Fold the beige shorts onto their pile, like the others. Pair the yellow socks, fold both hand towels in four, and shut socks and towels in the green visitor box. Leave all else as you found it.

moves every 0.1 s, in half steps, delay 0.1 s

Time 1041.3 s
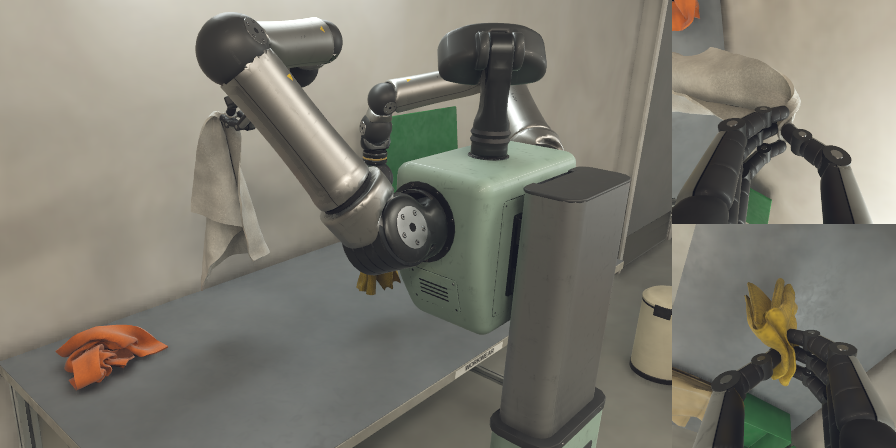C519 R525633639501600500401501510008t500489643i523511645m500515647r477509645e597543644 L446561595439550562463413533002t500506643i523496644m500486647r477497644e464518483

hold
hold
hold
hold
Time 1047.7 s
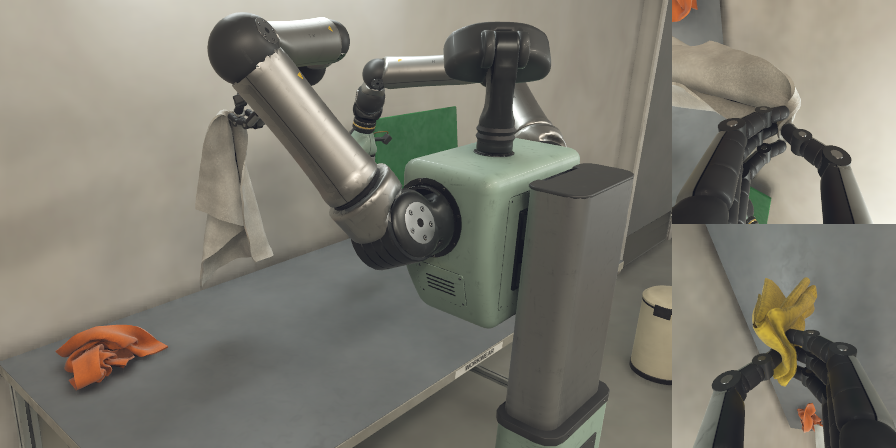C519 R516620688483597518555524420007t500490643i523510645m500515647r477509645e599541652 L452561604440550562463413533002t500506643i523496644m500486647r477497644e471518493

B509448501
B510441500
B510437500
B511435501
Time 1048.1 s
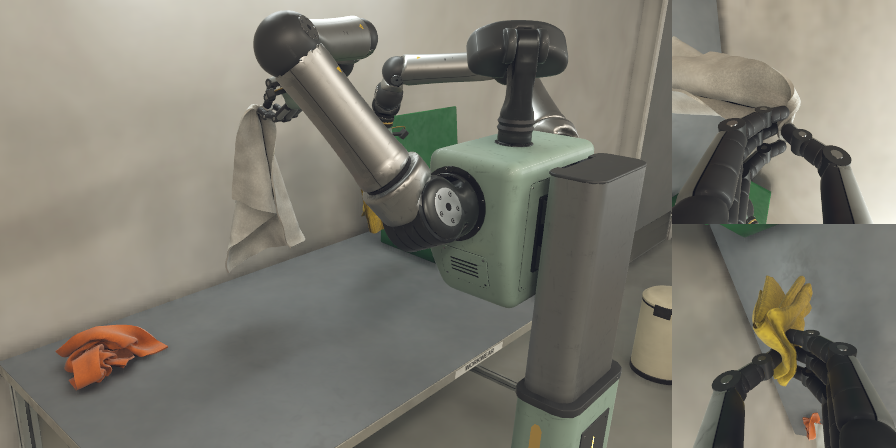C519 R530620709483597517555524420007t500490643i523510645m500515647r477509645e613541672 L467561625439550562463413533002t500506643i523496644m500486647r477497644e485518513

B511434501
B512433500
B511435500
B511437501
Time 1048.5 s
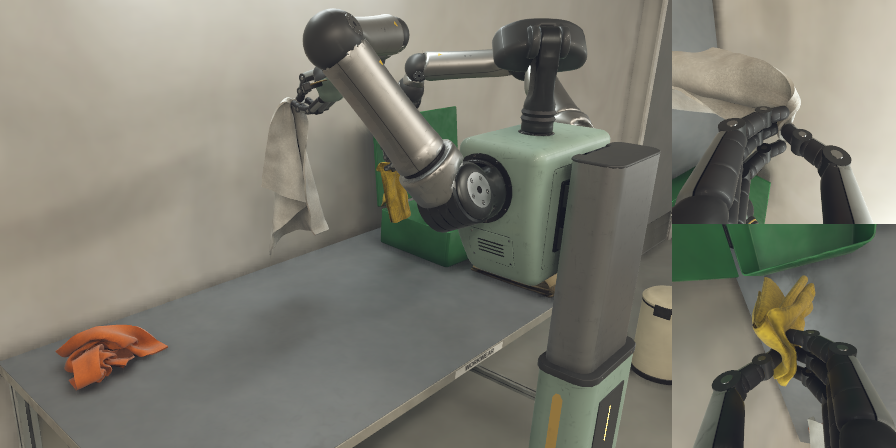C519 R547620733483597517555524420007t500490643i523510645m500515647r477509645e630541695 L485561649439550562463413533002t500506643i523496644m500486647r477497644e502518536

B510441501
B509447500
B507455500
B506461500
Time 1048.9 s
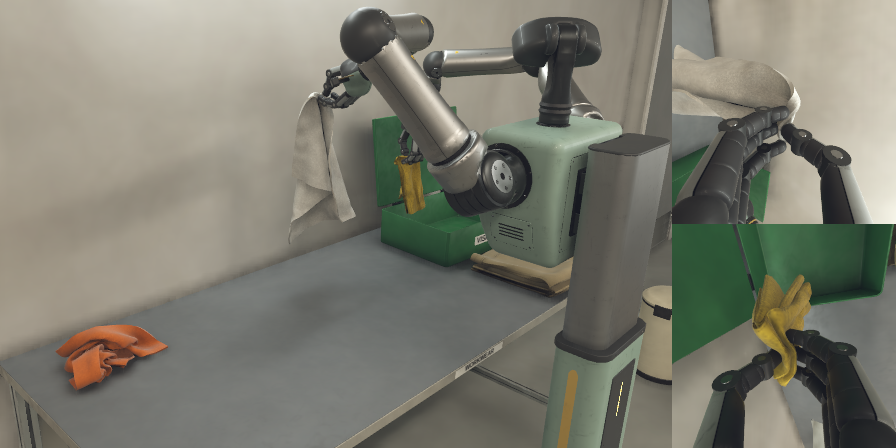C519 R561620752483597517555524420007t500490643i523510645m500515647r477509645e644541715 L499561668439550561463413533002t500506643i523496644m500486647r477497644e516518555

B505470501
B504479500
B502489500
hold
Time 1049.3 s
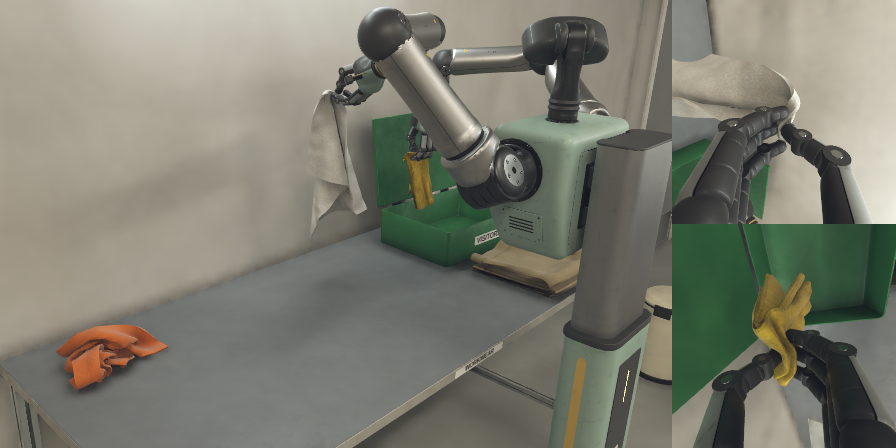C519 R567620760483597517555524420007t500490643i523510645m500515647r477509645e649541723 L504561676439550561463413533002t500506643i523496644m500486647r477497644e522518563

hold
hold
hold
hold
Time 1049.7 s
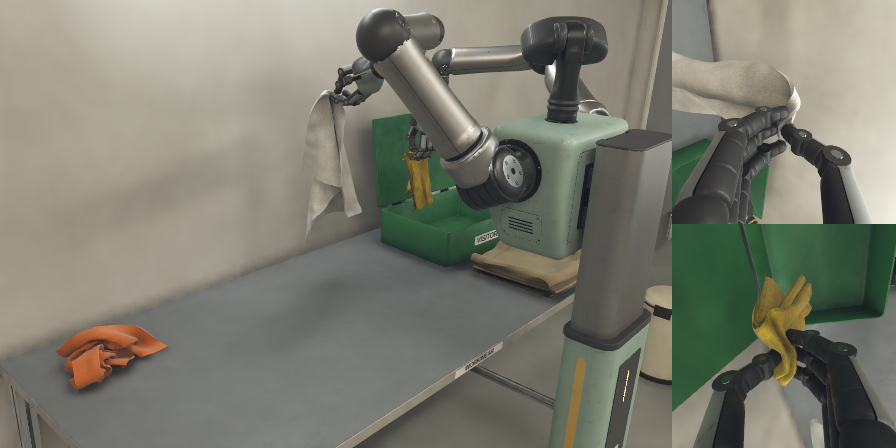C519 R566620759483597517555524420007t500490643i523510645m500515647r477509645e649541723 L503561674439550562462413533002t500506643i523496644m500486647r477497644e522518563

hold
hold
hold
hold
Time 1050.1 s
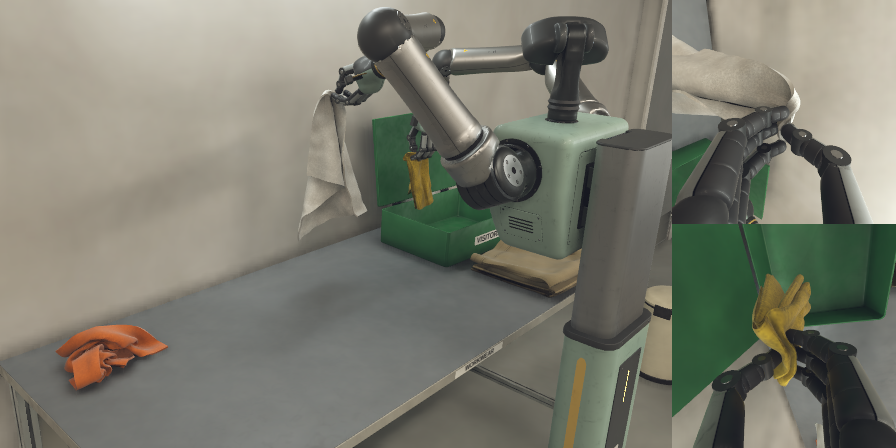C519 R566620760483597517555524420007t500490643i523510645m500515647r477509645e649541723 L504561675439550562463413533002t500506643i523496644m500486647r477497644e522518563

hold
hold
hold
hold
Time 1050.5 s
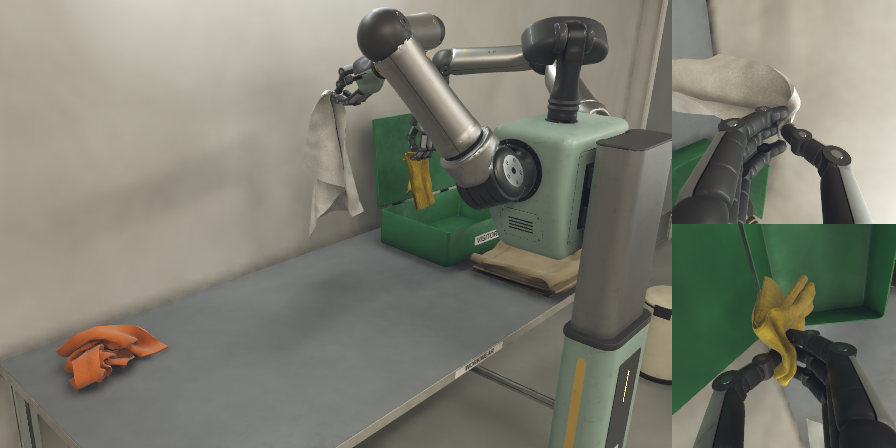C519 R566620759483597517555524420007t500490643i523510645m500515647r477509645e649541723 L504561675439550562463413533002t500506643i523496644m500486647r477497644e522518563

hold
hold
hold
hold
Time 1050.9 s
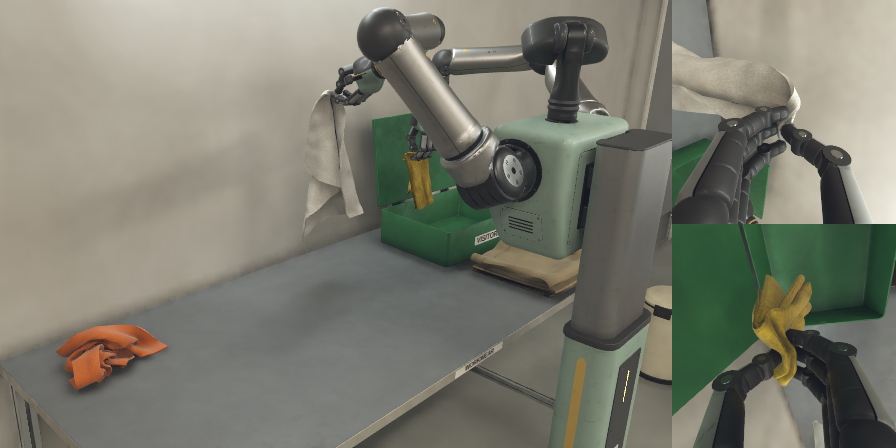C519 R566620759483597517555524420007t500490643i523510645m500515647r477509645e649541723 L504561675439550562463413533002t500506643i523496644m500486647r477497644e522518563

hold
hold
hold
hold
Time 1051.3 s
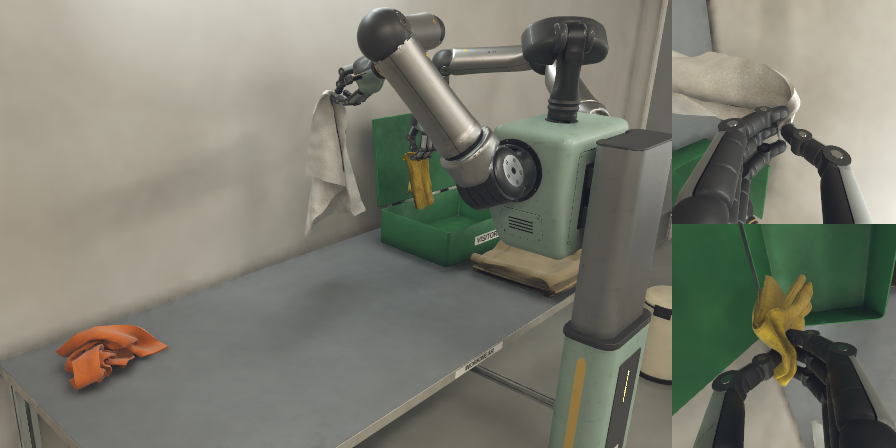C519 R566620759483597517555524420007t500490643i523510645m500515647r477509645e649541723 L504561675439550562463413533002t500506643i523496644m500486647r477497644e522518563

hold
hold
hold
hold
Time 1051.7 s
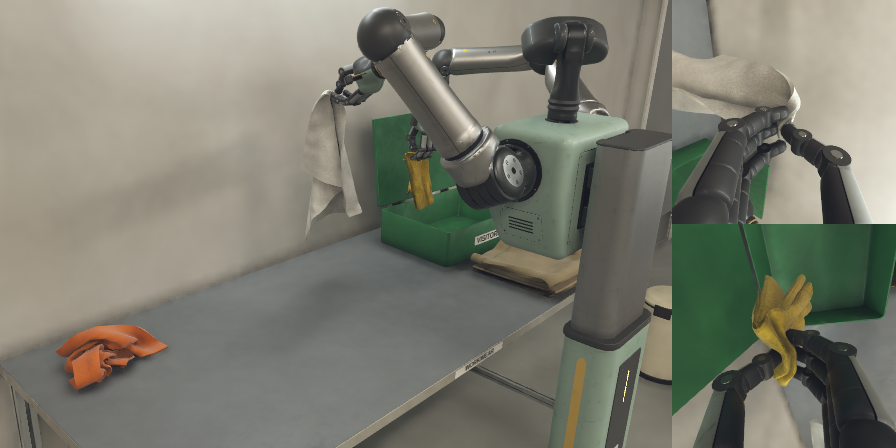C519 R566620759483597517555524420007t500490643i523510645m500515647r477509645e649541723 L504561675439550562463413533002t500506643i523496644m500486647r477497644e522518563

hold
hold
hold
hold
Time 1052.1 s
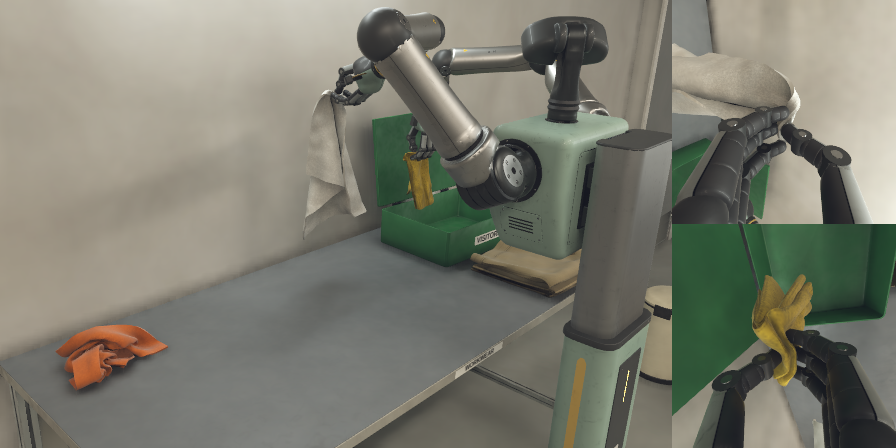C519 R566620759483597517555524420007t500490643i523510645m500515647r477509645e649541723 L504561675439550562463413533002t500506643i523496644m500486647r477497644e522518563

hold
hold
hold
hold
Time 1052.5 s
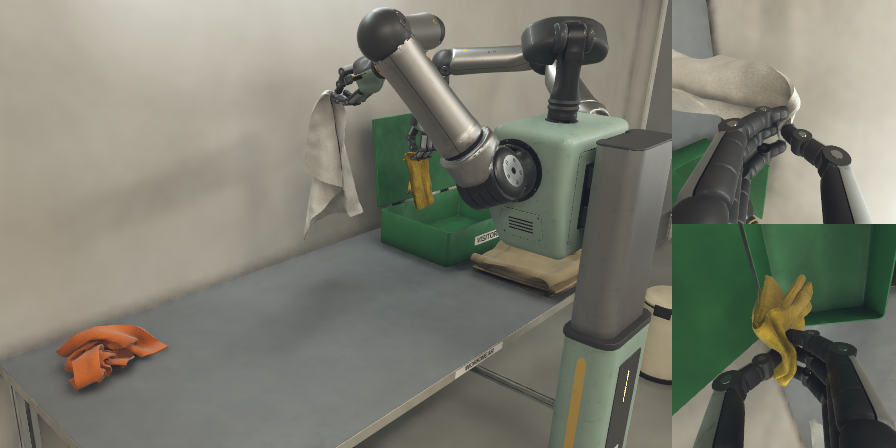C519 R566620759483597517555524420007t500490643i523510645m500515647r477509645e649541723 L504561675439550562463413533002t500506643i523496644m500486647r477497644e522518563

hold
hold
R500504500500496500500
R500512503501494499500
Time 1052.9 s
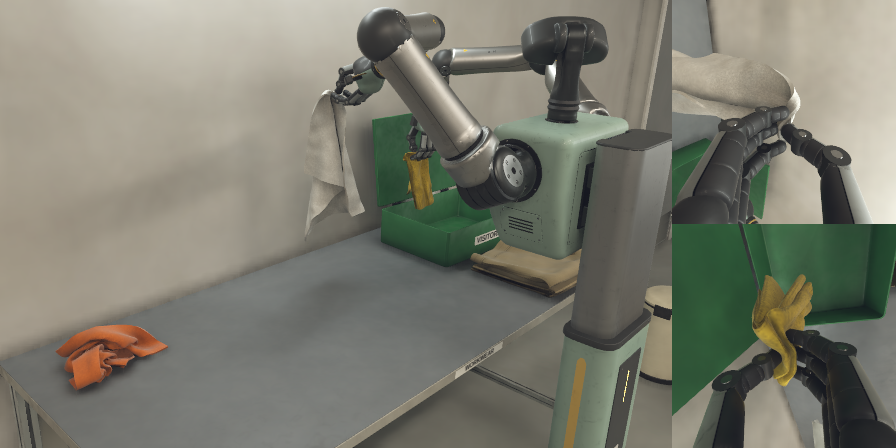C519 R566620760483597517556524421007t500490643i523510645m500515647r477509645e649541723 L504561675439550562463413533002t500506643i523496644m500486647r477497644e522518563

R503522506500492497500
R503532508500490497500e486524512
R500540511501488496500e488534516
R502546513503488497500
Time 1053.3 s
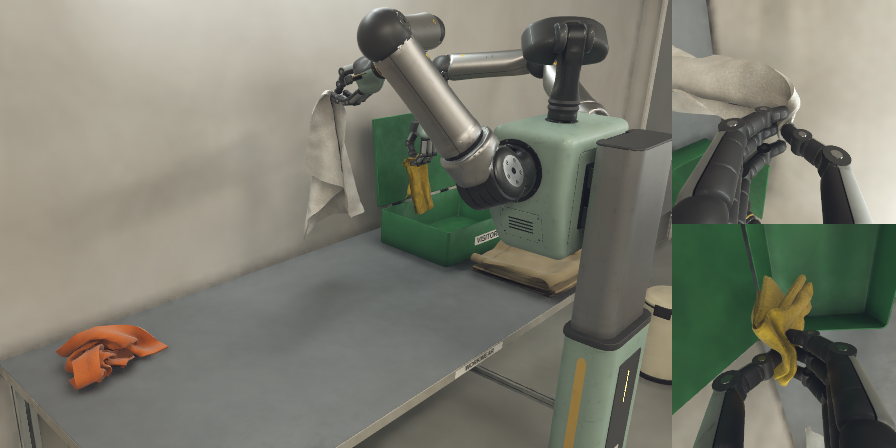C519 R566627762484597516562522425007t500490643i523510645m500515647r477509645e647545725 L504561675439550562463413533002t500506643i523496644m500486647r477497644e522518563

R502550513503488497500
R502552510501488496500e485536513
R502550507500488497500e488542516
R503548506501490499500
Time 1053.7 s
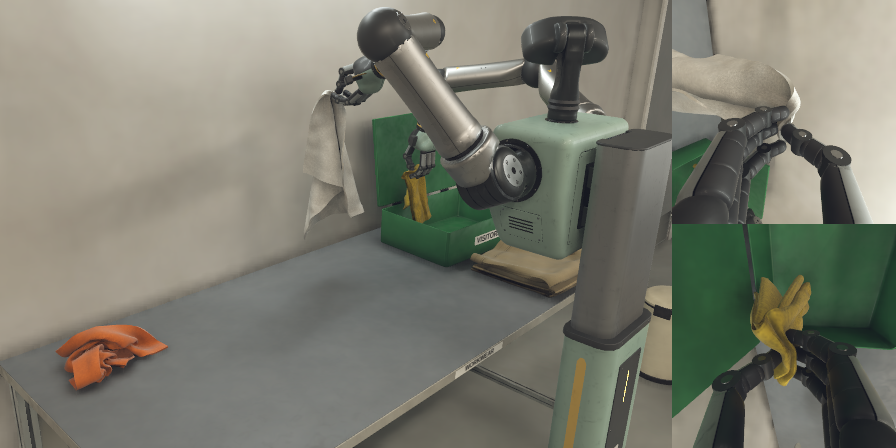C519 R566639764485598515569521431007t500490643i523510645m500515647r477509645e646553728 L504561675439550562463413533002t500506643i523496644m500486647r477497644e522518563

R504546501500490497500
R506544497498490496500
R505546494498492496500e486534509
R507544493498492496500e490538510
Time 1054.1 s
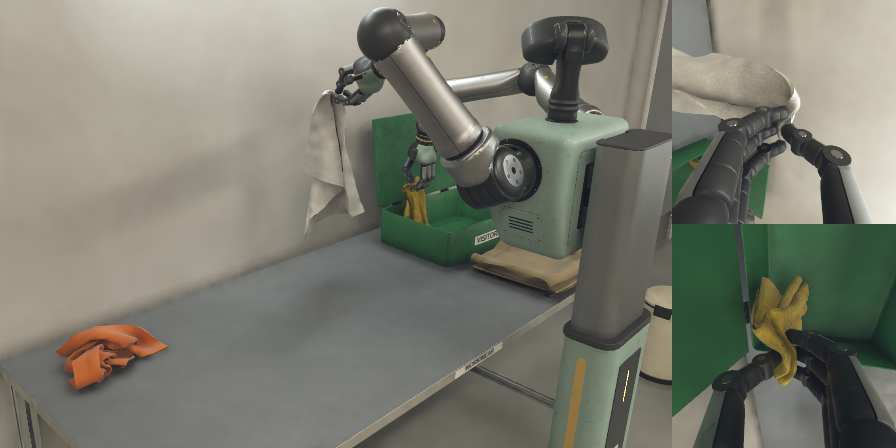C519 R567649765487598513574519436007t500490643i523510645m500515647r477509645e644559730 L504561675439550562463413533002t500506643i523496644m500486647r477497644e522518563

R510544493498492496500
R511542491498494496500
R511540488497496497500
R511536486497498497500
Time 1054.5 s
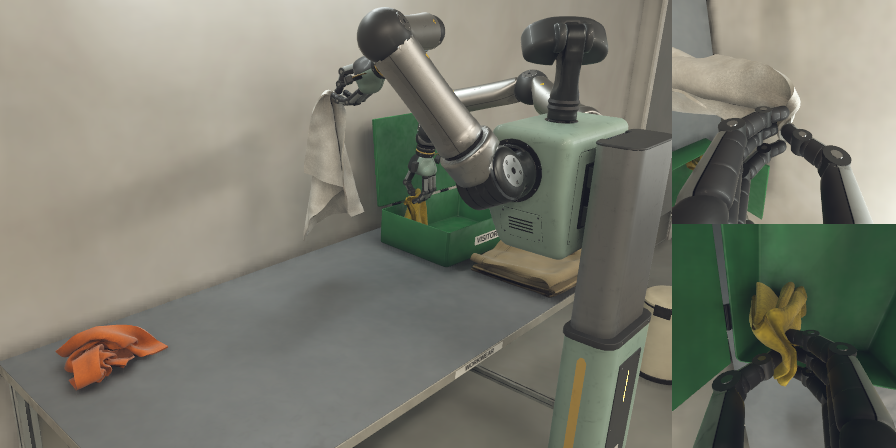C519 R569659763489599511578515439007t500491643i523510645m500515647r477509645e644564731 L504561675439550562463413533002t500506643i523496644m500486647r477497644e522518563

R515538484497498497500
R516538483497500497500
R518538481496500496500
R521540478496500496500
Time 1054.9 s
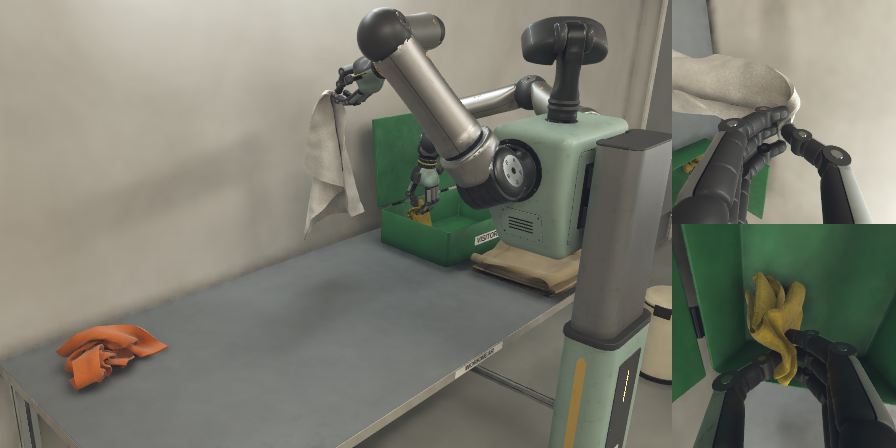C519 R572667760492599508578511439007t500491643i523510645m500515647r477509645e644568732 L504561675439550562463413533002t500506643i523496644m500486647r477497644e522518563

R523540475497498497500
R525538474497498497500
R523536475498500496500
R523536475497500494500
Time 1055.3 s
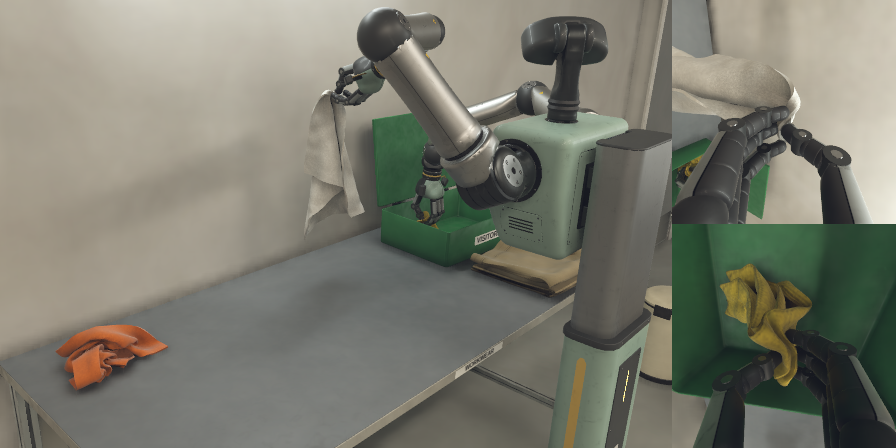C519 R577676755494600506579508439007t500491642i523510645m500515647r477509645e646572734 L504561675439550562463413533002t500506643i523496644m500486647r477497644e522518563

R523534472
R522530474497500497500
R523528475497500497500
R522526477497500497500
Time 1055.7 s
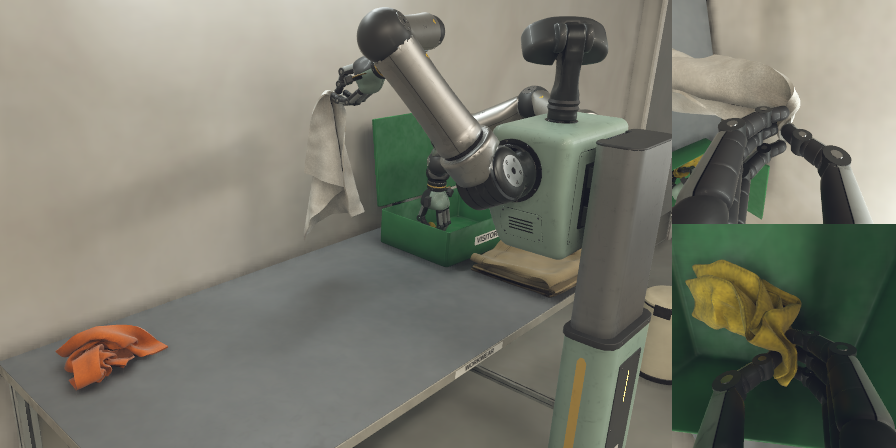C519 R582684750497600504579504439007t500491642i523510645m500515647r477509645e648576734 L504561675439550562463413533002t500506643i523496644m500486647r477497644e522518563

R519524480497498497500
R518522481497498497500
R515518484
R514512485499500499500
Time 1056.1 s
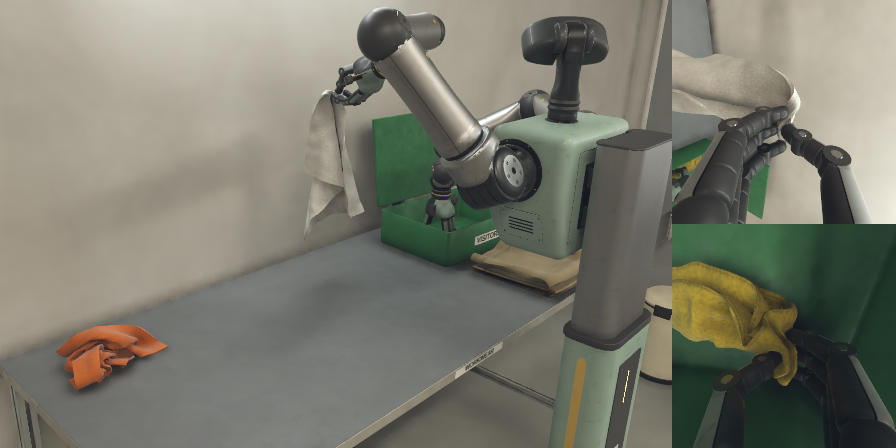C519 R585689746499600502580502439007t500491642i523510645m500515647r477509645e650578735 L504561675439550562463413533002t500506643i523496644m500486647r477497644e522518563

R508508488497500497500
R505504491
hold
hold
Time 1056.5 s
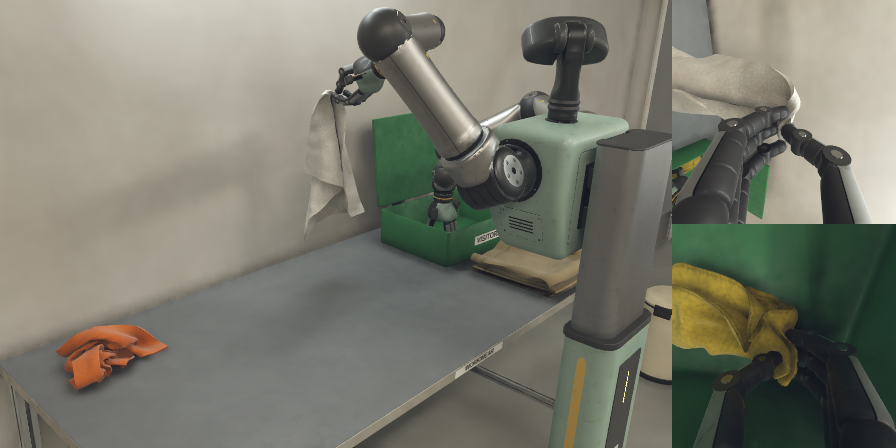C519 R587690745500600500579500439007t500491642i523510645m500515647r477509645e650579735 L504561675439550562463413533002t500506643i523496644m500486647r477497644e522518563

R501500499
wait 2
Rt500508497i500496499
Rt500507497m500491497
R501498496t500507498i500497499r500498500
Rt500503499i500499500m500493498r500500501e493494499
R500498494t500497501i500502501m500497499r500503501
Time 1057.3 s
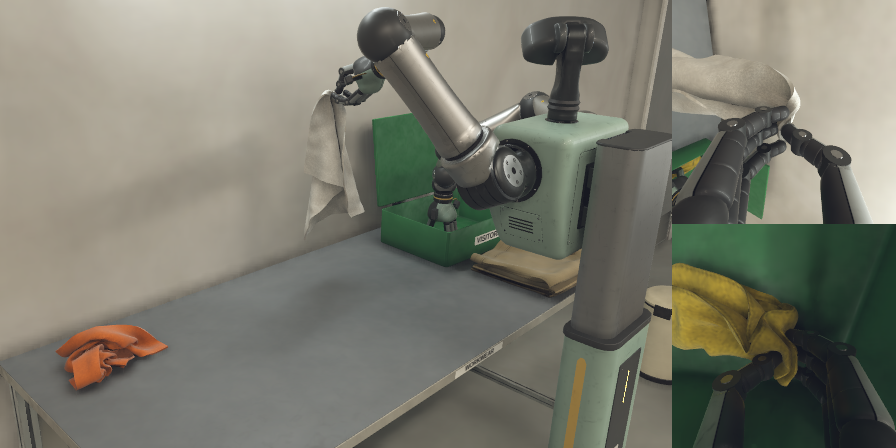C519 R587690745500600500579500439007t500491643i523510645m500515647r477509645e649578735 L504561675439550562463413533002t500506643i523496644m500486647r477497644e522518563

R500498494t500490502i500507501m500502499r500509501
R500498494t500494502i500503501m500499499r500505501
R501496496t500491502i500506500m500502499r500507501
R504496496i500502500m500501500r500502500
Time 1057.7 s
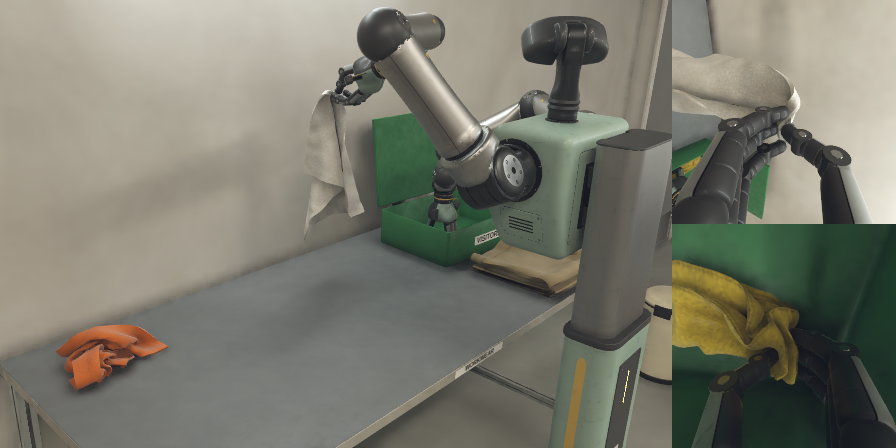C519 R587690744500600500580500439014t500484644i523515647m500516647r477515646e649578735 L504561675439550562463413533002t500506643i523496644m500486647r477497644e522518563

R504498496t500491501i500505500m500504500r500505500
R504498493t500497500i500501500m500501500r500501500
R504498493t500497500i500504500m500504500r500504500
R504496496t500500499i500502500m500502500r500502500
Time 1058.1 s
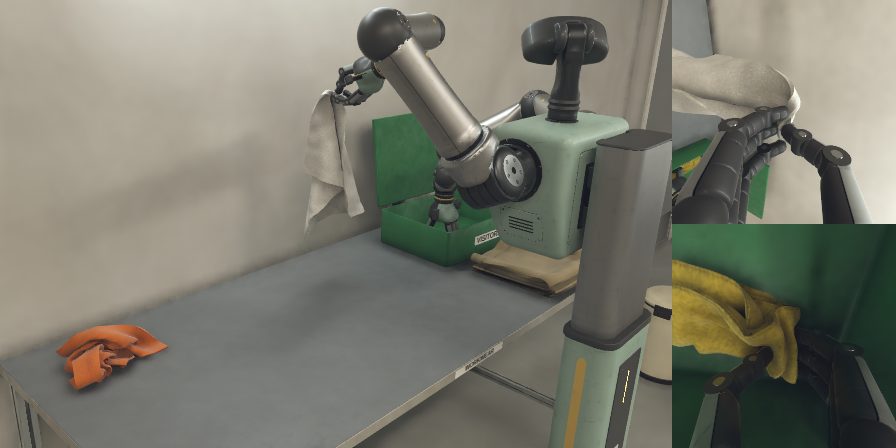C519 R587690743500600500580500439023t500478645i523519647m500519647r477519647e650578735 L504561675439550562463413533002t500506643i523496644m500486647r477497644e522518563

R504496496t500497500i500505500m500505500r500505500
R504496496t500499500i500501500m500501500r500501500
Rt500496500i500504500m500504500r500504500
R501496496t500499500i500501500m500501500r500501500
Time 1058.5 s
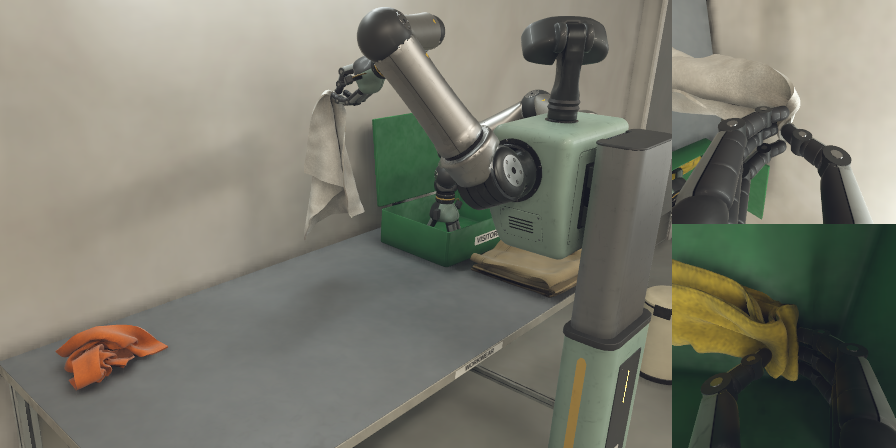C519 R588690743500600500580500439028t500476645i523522647m500522647r477522647e651578735 L504561675439550562463413533002t500506643i523496644m500486647r477497644e522518563

R501490496t500495500i500505500m500505500r500505500
R501480499t500499500i500501500m500501500r500501500
R501468501t500496500i500504500m500504500r500504500
R500458503t500499500i500501500m500501500r500501500
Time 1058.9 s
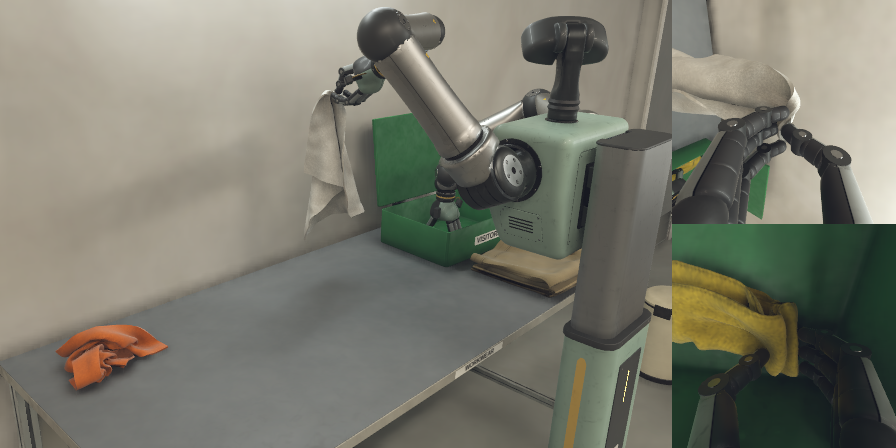C519 R588687743500600500580500439034t500473645i523525647m500525647r477525647e652576735 L504561675439550562463413533002t500506643i523496644m500486647r477497644e522518563

R499452501t500495500i500504500m500504500r500504500
R500452500t500499500i500501500m500501500r500501500
R497450500500502500500t500496500i500504500m500504500r500504500
R496446499500504500500t500499500i500501500m500501500r500501500
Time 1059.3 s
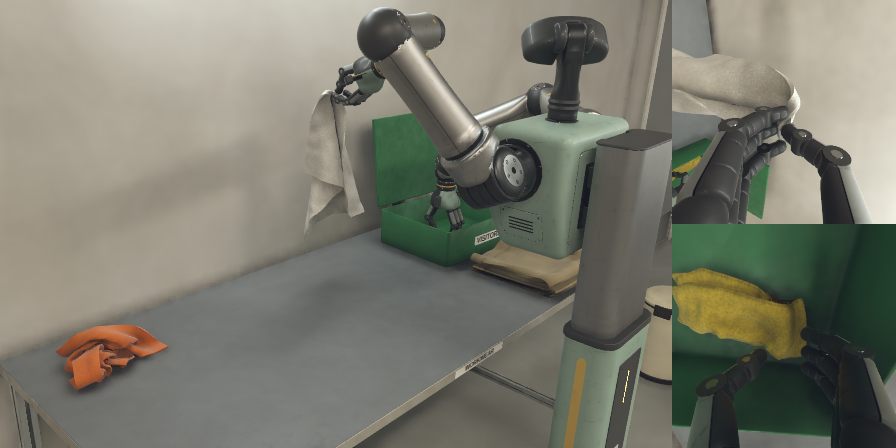C519 R588677743500600501579500439040t500471645i523528647m500528647r477528647e654571734 L504561675439550562463413533002t500506643i523496644m500486647r477497644e522518563

R496440496500506500500t500496500i500504500m500504500r500504500
R497436494499506499500t500499500i500501500m500501500r500501500e501466493
R494432495499506499500t500496500i500504500m500504500r500504500
R494434495500506500500t500499500i500501500m500501500r500501500
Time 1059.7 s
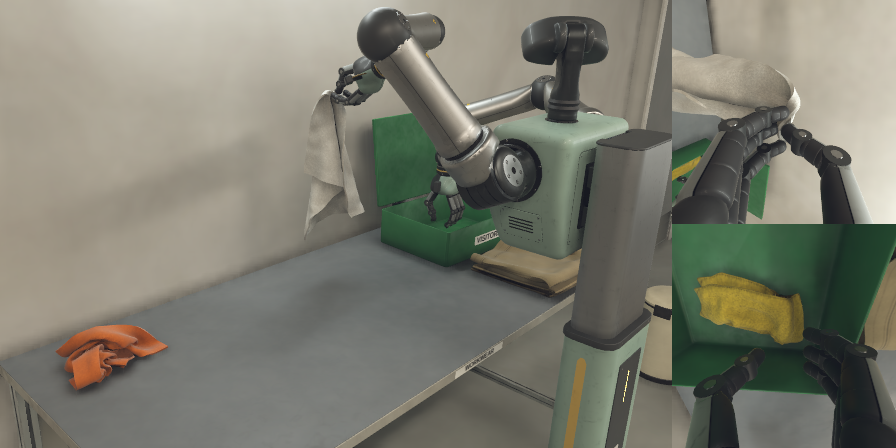C519 R587664743500600500577500436045t500468645i523530647m500530647r477531647e656564733 L504561675439550562463413533002t500506643i523496644m500486647r477497644e522518563

R494440495500506500500t500496500i500504500m500504500r500504500
R496448496499506499500t500499500i500501500m500501500r500501500
R496462496499506499500t500495500i500504500m500504500r500504500
R498474496500504500500t500494500i500505500m500505500r500505500
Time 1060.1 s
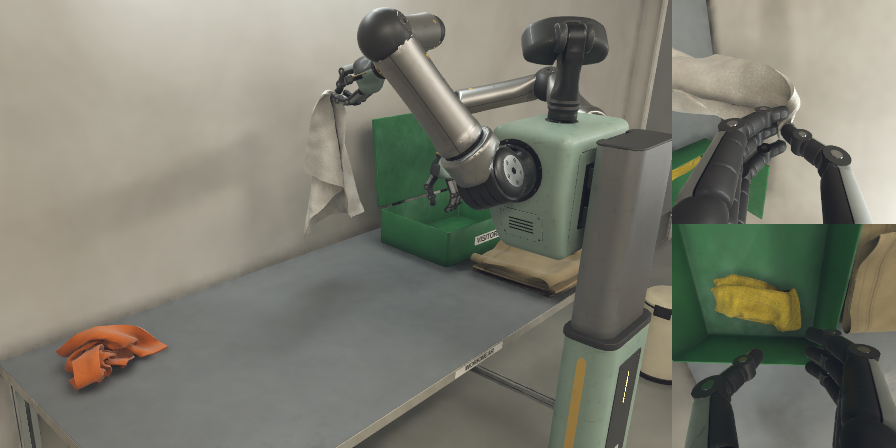C519 R586652743500600500574500433049t500466645i523533647m500533647r477533647e656560732 L504561675439550562463413533002t500506643i523496644m500486647r477497644e522518563

R501488496500502500500
hold
hold
hold
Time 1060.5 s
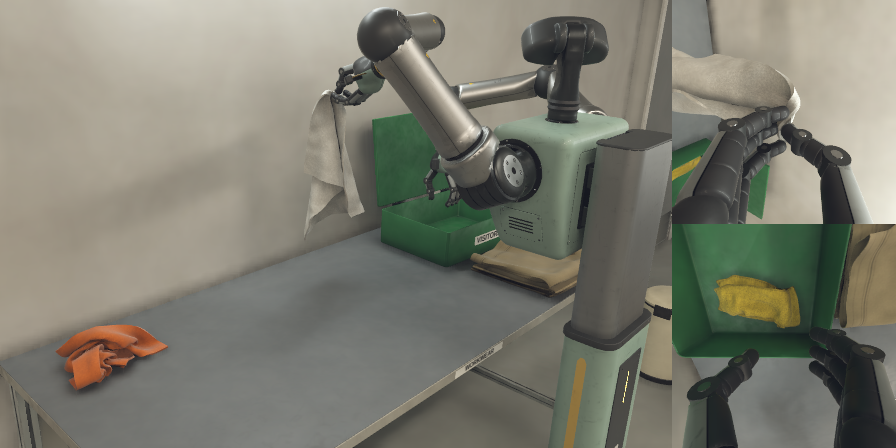C519 R586650742500600500573500431059t500461645i523537647m500537647r477538647e656559732 L504561675439550562463413533002t500506643i523496644m500486647r477497644e522518563

R497496497496500504500i500501500m500501500r500501500
R496494496492500509500t500499500
R493492490490502510500i500501500m500501500r500501500
R488490486489502512500t500498500i500502500m500501500r500501500
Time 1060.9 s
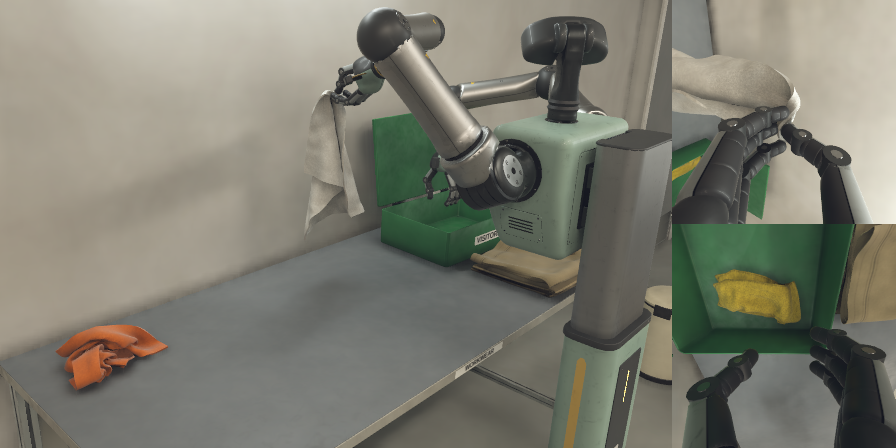C519 R584649741495600495572500431060t500460645i523538647m500538647r477538647e659560732 L504561675439550562463413533002t500506643i523496644m500486647r477497644e522518563

R481488482486500515500m500501500r500501500
R478486479485500516500m500502500r500502500
R474484478485500516500
R471484475484500517500t500499500i500501500
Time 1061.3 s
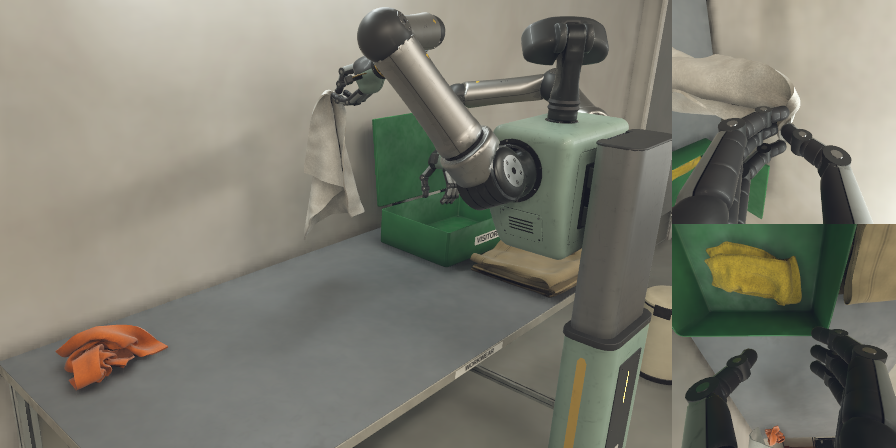C519 R579647737485598484572500431063t500459645i523539647m500539647r477539647e662562733 L504561675439550562463413533002t500506643i523496644m500486647r477497644e522518563

R468482473482502519500
R469480471481502518500t500499500i500501500m500501500r500501500e511510502
R467480471482500519500t500499500
R465480470482500519500i500501500m500501500r500501500
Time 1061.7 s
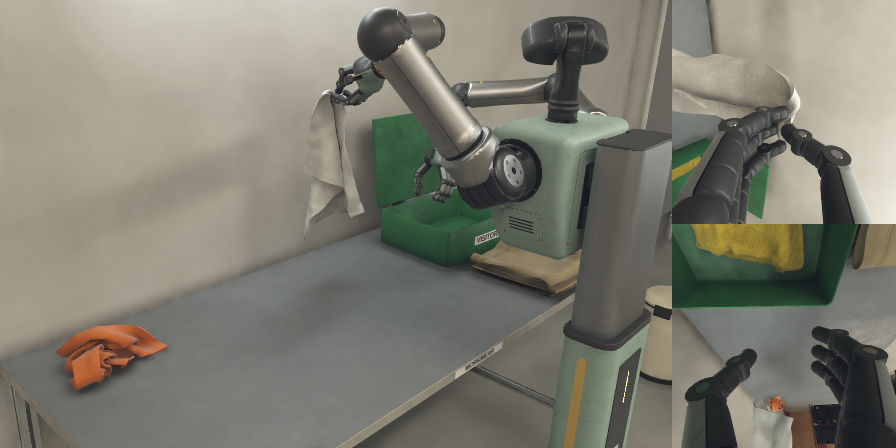C519 R572643731472592471572501430064t500458645i523540647m500540647r477540647e665565733 L504561675439550562463413533002t500506643i523496644m500486647r477497644e522518563

R467482471482502519500t500499500m500501500
R468480473481502520500t500498500i500502500r500501500
R468482473482500519500i500501500m500501500
R471484473482502516500i500501500m500502500r500502500
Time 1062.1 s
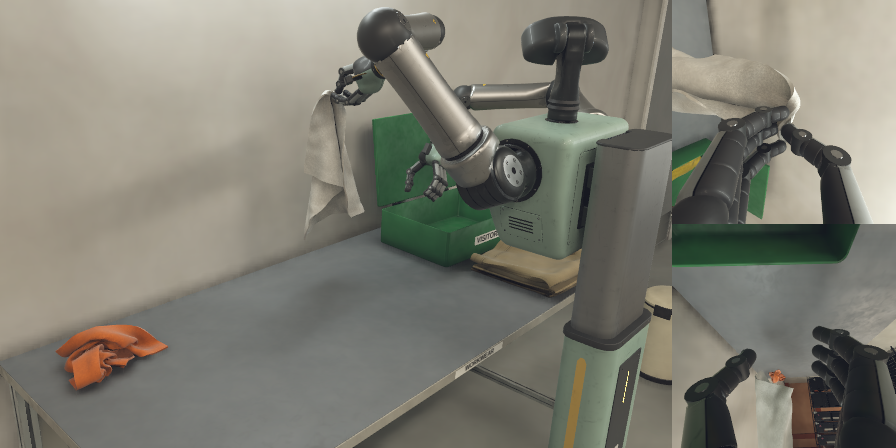C519 R564639725460582460571501430066t500457645i523541647m500541647r477541647e668570734 L504561675439550562463413533002t500506643i523496644m500486647r477497644e522518563

R474484475484502517500i500501500
R477484478484500517500t500499500
R480490481486500515500
R484492485488502513500t500499500i500501500m500501500r500501500
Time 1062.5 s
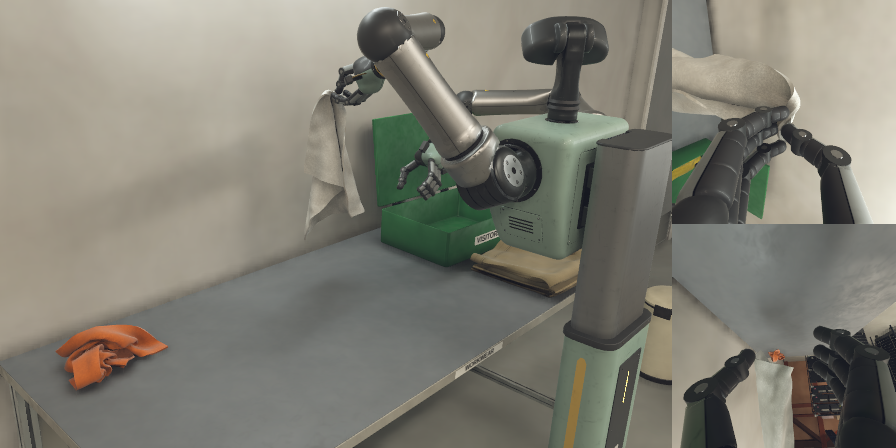C519 R559636721451572451571500429068t500457645i523542647m500542647r477542647e669574735 L504561675439550562463413533002t500506643i523496644m500486647r477497644e522518563

R488494489489502512500t500499500
R496494493490500510500i500501500
R498496496495500506500
hold
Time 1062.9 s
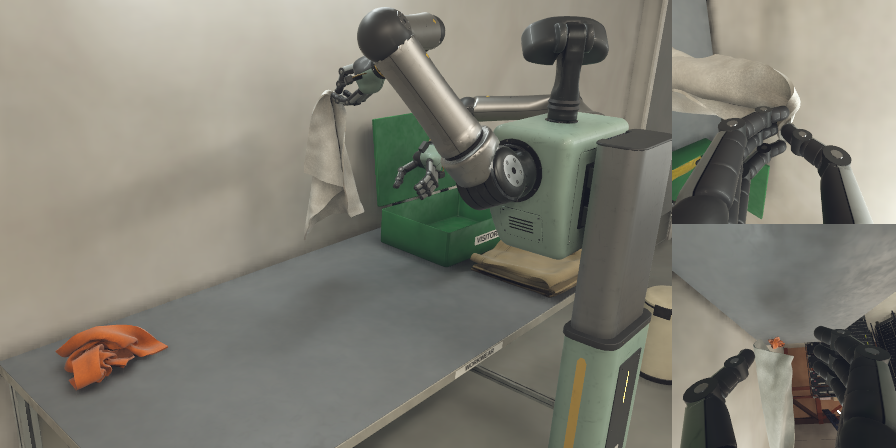C519 R557635719446565446570500429069t500456645i523542647m500543647r477543647e671578735 L504561675439550562463413533002t500506643i523496644m500486647r477497644e522518563

hold
hold
R503500491497506506500
R504500484496512510500
R506502476495518511500
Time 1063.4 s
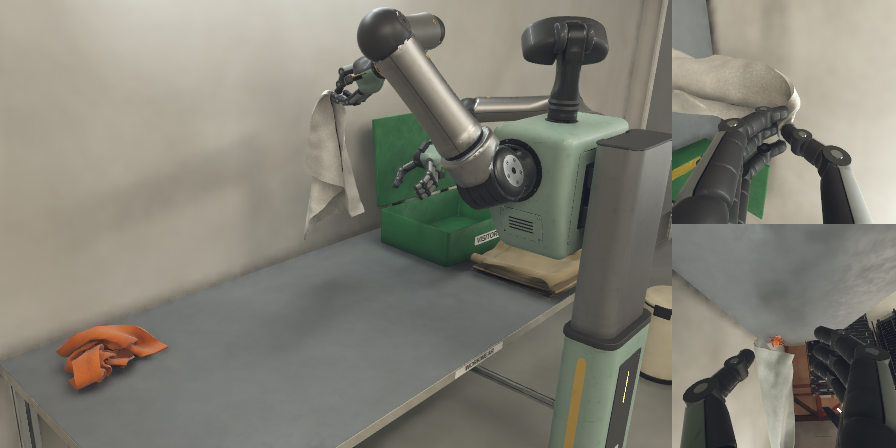C519 R557636719442563447568501427069t500456645i523542647m500543647r477543647e675580734 L503561675439550562462413533002t500506643i523496644m500486647r477497644e522518563

R507504466495520514500
R507506457493522516500
R506506450494522519500
R505504445492524520500
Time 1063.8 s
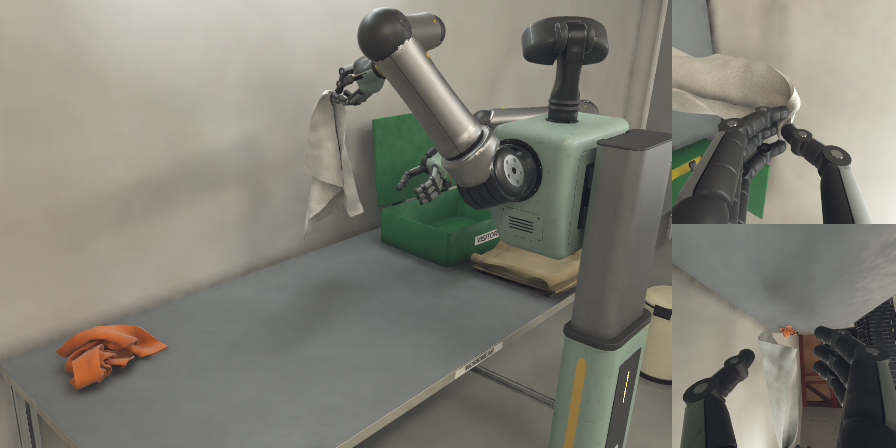C519 R558636711429554455556504417069t500456645i523543647m500543647r477543647e687586732 L504561675439550562463413533002t500506643i523496644m500486647r477497644e522518563

R507506440492526520500
R504508438492526520500
R502508436492526520500
R501508435491528522500e510526493
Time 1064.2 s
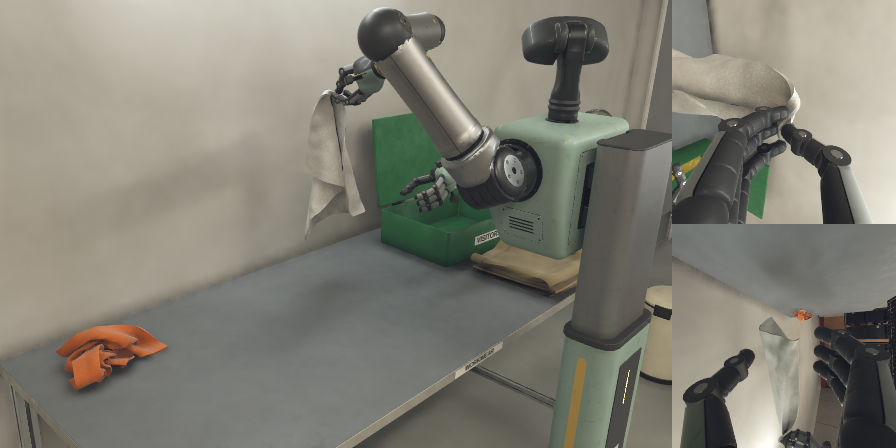C519 R558638699415540467539506408069t500456645i523543647m500543647r477543647e695592728 L504561675439550562463413533002t500506643i523496644m500486647r477497644e522518563

R498508438491528522500
R495508444492526520500
R493508446492526520500
R487506452492526520500
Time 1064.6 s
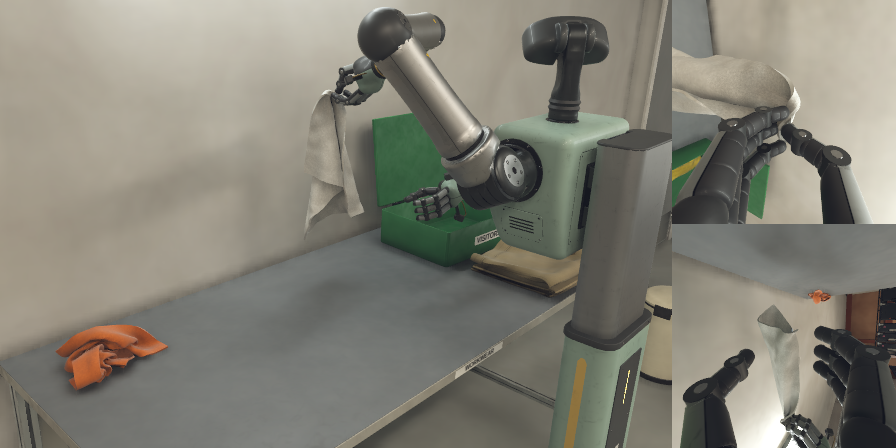C519 R557639687405524483519503402069t500456645i523543647m500543647r477543647e693601728 L504561675439550562463413533002t500506643i523496644m500486647r477497644e522518563

R482506458494526519500
R478504465498524517500
R474504467502524518500
R468504467505524518500
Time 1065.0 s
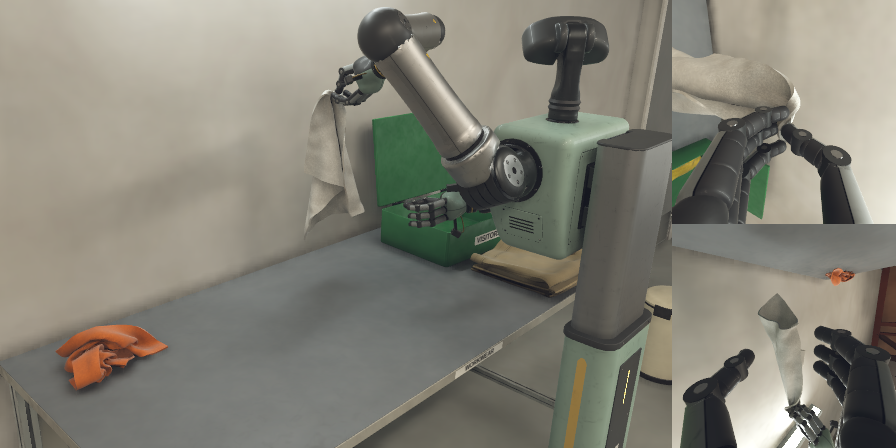C519 R553640679401511500500501400069t500456645i523543647m500543647r477543647e680620726 L504561675439550562463413533002t500506643i523496644m500486647r477497644e522518563

R465502467503526517500
R462502467503526517500e410610441
R464502466505526515500
R464502469505526515500e431598413
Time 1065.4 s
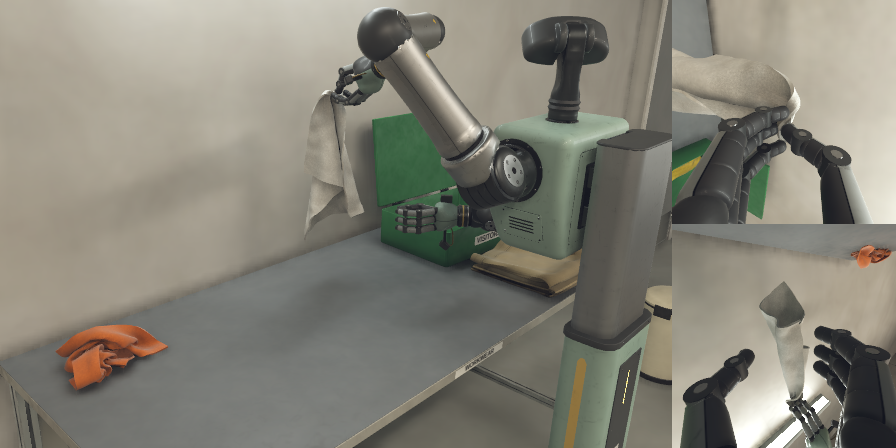C519 R545641673402499518482502402069t500456645i523543647m500543647r477543647e662643714 L504561675439550562463413533002t500506643i523496644m500486647r477497644e522518563

R465500470505524515500e450590401
R471500473505522515500e466578402
R477500478503520514500e475562410
R484500485503518511500e481544427
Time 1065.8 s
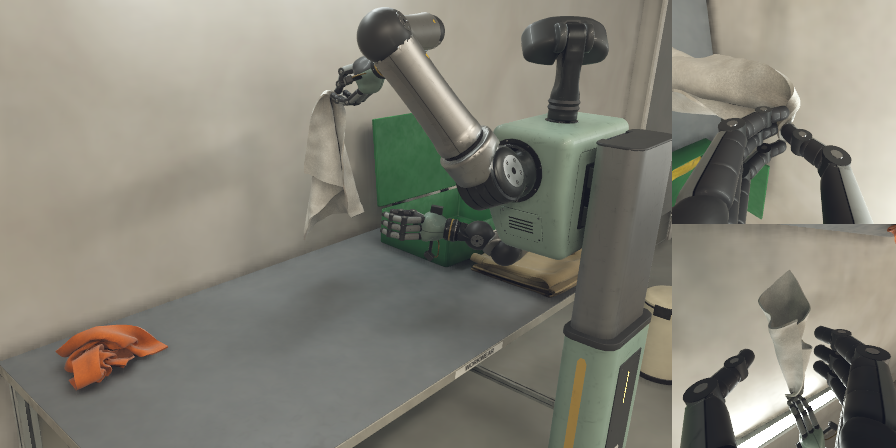C519 R538641668407488535465501406069t500456645i523543647m500543647r477543647e654660694 L504561675439550562462413533002t500506643i523496644m500486647r477497644e522518563

R490500490502514510500e485528442
R496500496502508507500e492516468
hold
R503498500500500500500
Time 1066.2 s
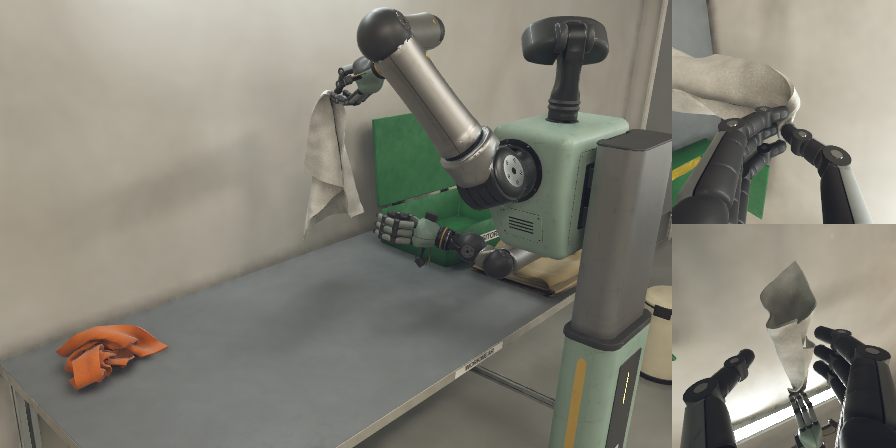C519 R536641667411482542457500410069t500456645i523543647m500543647r477543647e652664686 L503561675439550562462413533002t500506643i523496644m500486647r477497644e522518563

hold
hold
hold
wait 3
L503498500501496496500
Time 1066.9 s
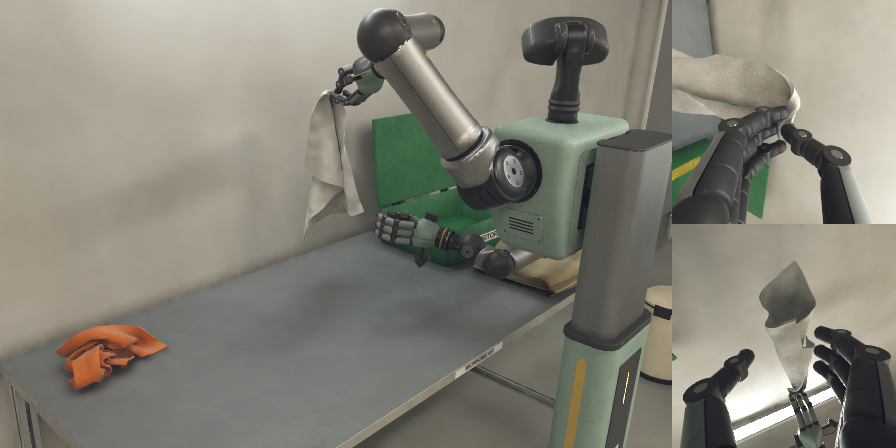C519 R536641667411483542457500410069t500456645i523543647m500543647r477543647e652664686 L503561675439550562463413533002t500506643i523496644m500486647r477497644e522518563

L503500500503490491500
L504500501504488490500
L504500501505486489500
L503500500505484486500
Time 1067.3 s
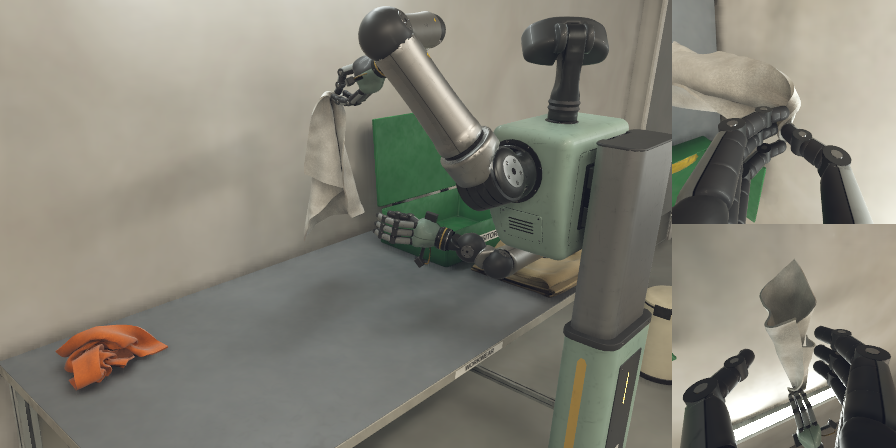C519 R536641667411483542457500410069t500456645i523543647m500543647r477543647e652664686 L504561675438552558455415528002t500506643i523497644m500486647r477497644e523517566

L503502500504484484500
L501504499504484484500
L503506500505482483500e517486516
L503504500506480481500e527480515
